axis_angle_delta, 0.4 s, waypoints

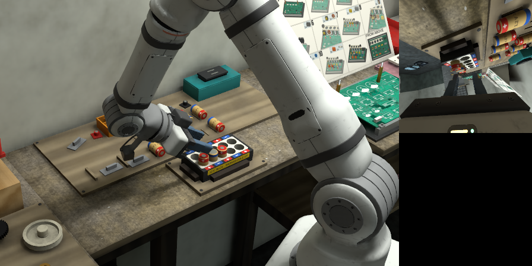R 435 -173 78, -36 -74 -56, 83 -53 17, 32. Camera -92 792 848, 40 -72 -56, -86 -51 5

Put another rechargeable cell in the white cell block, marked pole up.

position: 1.6 -2.0 0.2; rotation: 0.49 -0.74 -0.45 32.4
